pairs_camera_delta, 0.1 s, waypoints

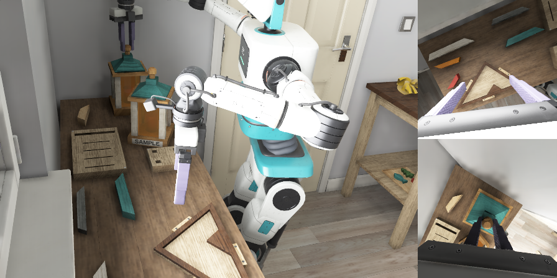R -347 -388 1703, -7 86 50, 77 -27 58, 30. L -72 104 982, -13 86 49, -7 -50 86, 128. Base. Camera 816, 8 -87 -49

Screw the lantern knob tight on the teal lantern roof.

R: position x=+0 y=+0 z=-1 rotation rx=-3.7 ry=+40.4 rz=+23.7 grip=-30 | L: position x=-1 y=+0 z=+0 rotation rx=+0.0 ry=+0.1 rz=+0.1 | base forward=+0 left=+0 turn_left=+0.0
